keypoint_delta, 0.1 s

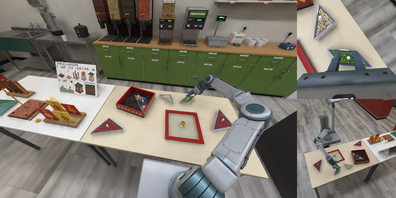R 359 622 683, -40 86 31, 61 0 79, 34. Base. Camera 1566, 0 71 71, 100 0 0

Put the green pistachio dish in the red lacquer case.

R511500500500501499500501500 B500500500
